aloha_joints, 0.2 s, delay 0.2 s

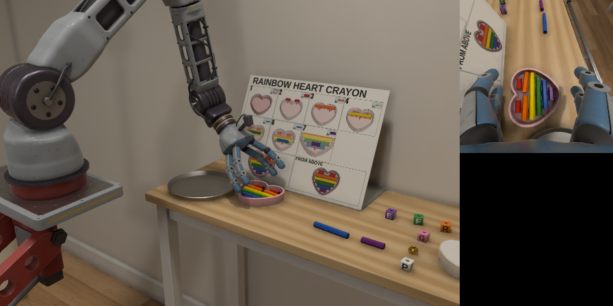R joints 11 44 123 96 -46 72, 696 -266 68, -6 -72 -70, -100 8 0, 124, tips 18 -70 147, 18 70 147, -18 71 147, -18 -71 147. Torso joints 426. Base. Camera -235 -923 535, 73 59 -33, 62 -78 -3
[0.196, 0.773, 2.152, 1.668, -0.800, 1.263, 0.98, 0.018, -0.070, 0.147, 0.018, 0.070, 0.147, -0.018, 0.071, 0.147, -0.018, -0.071, 0.147, 0.426, 0.000, 0.000, 0.000]

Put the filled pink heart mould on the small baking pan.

[0.196, 0.831, 2.141, 1.623, -0.797, 1.327, 0.91, 0.018, -0.065, 0.148, 0.018, 0.061, 0.149, -0.018, 0.062, 0.149, -0.018, -0.062, 0.149, 0.426, 0.000, 0.000, 0.000]
